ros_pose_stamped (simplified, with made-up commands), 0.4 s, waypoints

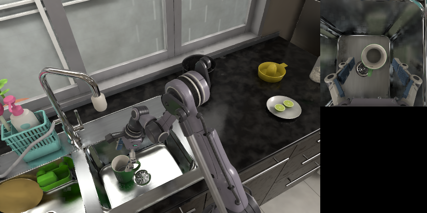R 411 180 821, 0 43 -90, 100 0 0, 99. Camera -123 222 1616, 65 -27 -71, -44 -90 -6
pose: {position: {x: 0.4106, y: 0.1800, z: 0.8211}, orientation: {x: -0.690, y: -0.689, z: -0.156, w: 0.156}}
gripper: {position: 0.0986}

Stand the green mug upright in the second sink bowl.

pose: {position: {x: 0.3991, y: 0.1473, z: 0.9032}, orientation: {x: -0.690, y: -0.689, z: -0.159, w: 0.153}}
gripper: {position: 0.1030}
